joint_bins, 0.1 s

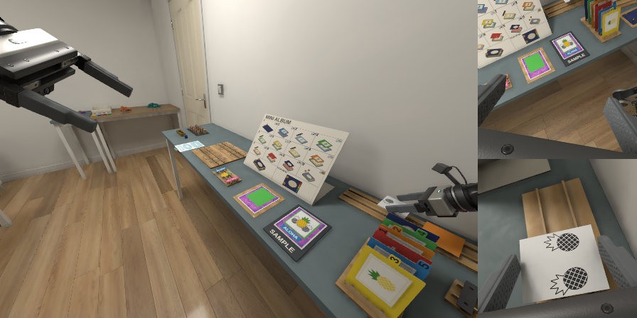R joints 70 85 -86 62 -39 51 -71, 472 -587 867, 65 31 -70, 43 -90 0, 87. L joints 95 53 -49 88 -55 91 -51, 440 178 1204, 13 -78 -61, -95 8 -31, 110. Torso joints 344. Base. Camera 131 -11 1246, 88 -10 -46, -12 -99 0

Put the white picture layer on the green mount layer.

133 135 134 148 109 125 153 196 128 128 128 128 128 128 128 255 128 128 128 128
